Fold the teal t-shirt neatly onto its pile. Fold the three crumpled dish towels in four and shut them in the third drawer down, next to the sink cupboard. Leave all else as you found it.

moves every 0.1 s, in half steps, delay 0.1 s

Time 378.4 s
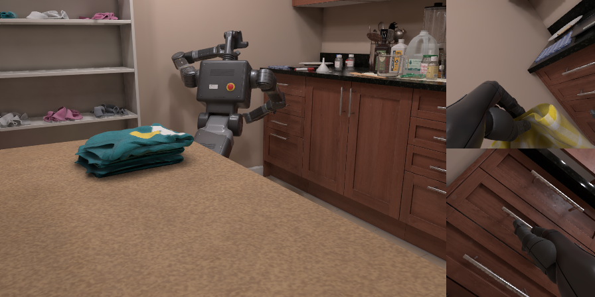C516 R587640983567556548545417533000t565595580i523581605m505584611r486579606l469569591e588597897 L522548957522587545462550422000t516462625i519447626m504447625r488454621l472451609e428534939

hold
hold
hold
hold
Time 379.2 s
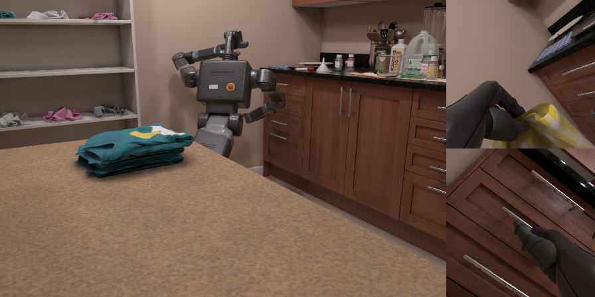C516 R587641983567556549545417532000t565595580i523581605m505584611r486579606l469569591e588599896 L522548957522587545462550422000t516462625i519447626m504447625r488454621l472451609e429537940

R502546498e490650450 L502546504e568650548
R502524500e480630452 L498528496e572624538
R502496500e462598456 L496502488504500500500e570590524
R502482498506500496500e458552468 L496486488e550550508
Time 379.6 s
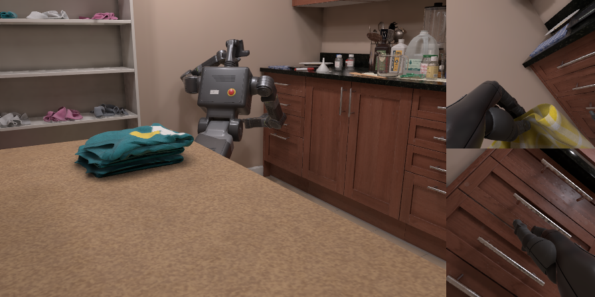C516 R587652983567558547547419534000t565595580i523581605m505584611r486579606l469569591e585629885 L523559958522587543462548421000t516462625i519447626m504447625r488454621l472451609e443567950

R502484496e474516484 Le522520500
L500496496
hold
hold
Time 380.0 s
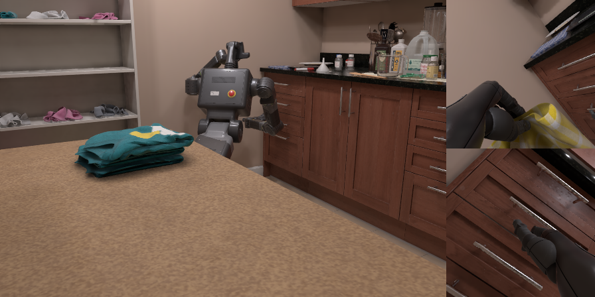C516 R588649983568556548545417532000t565595580i523581605m505584611r486579606l469569591e580636881 L522557957522587545462550422000t516462625i519447626m504447625r488454621l472451609e449573951

hold
hold
R500498498
hold
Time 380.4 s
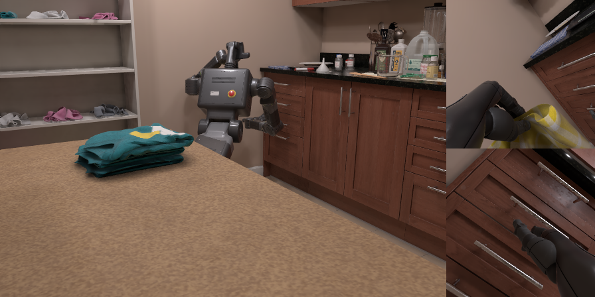C516 R588649983568556548545417532000t565595580i523581605m505584611r486579606l469569591e580636881 L522557957522587545462550422000t516462625i519447626m504447625r488454621l472451609e449573951

hold
hold
hold
hold
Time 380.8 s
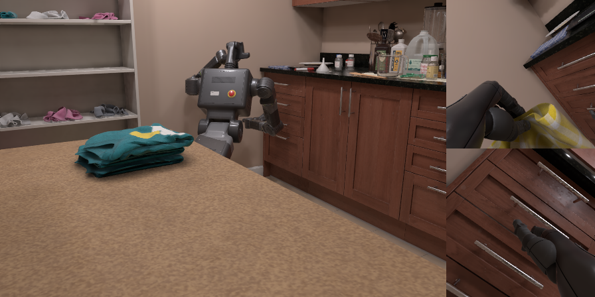C516 R588649983568556548545417532000t565595580i523581605m505584611r486579606l469569591e580636881 L522557957522587545462550422000t516462625i519447626m504447625r488454621l472451609e449573951

hold
hold
hold
hold
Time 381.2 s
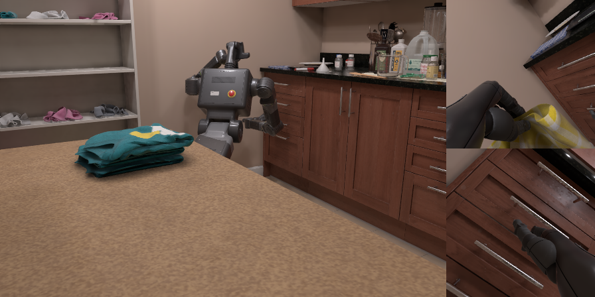C516 R588650983568556548545417532000t565595580i523581605m505584611r486579606l469569591e580636881 L522557957522587545462550422000t516462625i519447626m504447625r488454621l472451609e449573951

R502498500
R510508506502502498500
R520518512502504496500
R524522516502506496500
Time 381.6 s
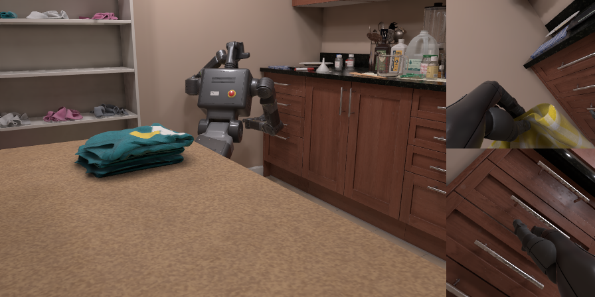C516 R589650984568555548545416532000t565595580i523581605m505584611r486579606l469569591e580636881 L522557957522587545462550422000t516462625i519447626m504447625r488454621l472451609e449573951

R528518518504506496500
R528516518504506496500
R528514516504506494500
R530510516
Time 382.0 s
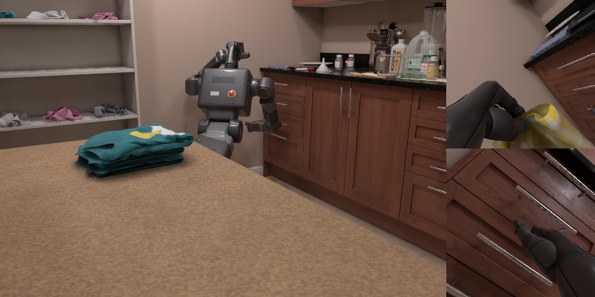C516 R595655988572552546543414528000t565595580i523581605m505584611r486579606l469569591e577634886 L522557957522587545462550422000t516462625i519447626m504447625r488454621l472451609e449573951

R530510516502500496500
R532506518504500496500
R530506516
R520508510
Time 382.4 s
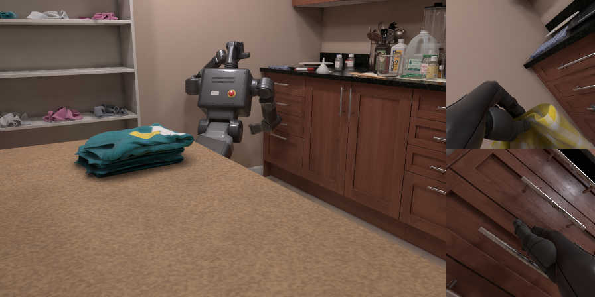C516 R601658992575548546541412525000t565595580i523581605m505584611r486579606l469569591e575630891 L522557957522587545462550422000t516462625i519447626m504447625r488454621l472451609e449573951

R510512504
R504516500
R504522500l500499501
R506528500500498502500l500497502
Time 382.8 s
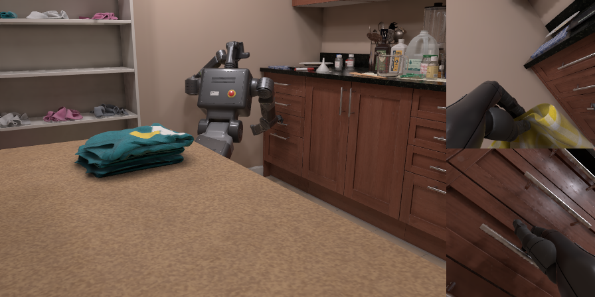C516 R604659993576546546540411524000t565595580i523581605m505584611r486579606l468571590e573628894 L522557957522587545462550422000t516462625i519447626m504447625r488454621l472451609e449573951

R506532500l501496502
R508538500l502493502
R508542500m500491496l502493502
Rt499501500i500493495m500493495r501493495l502491498
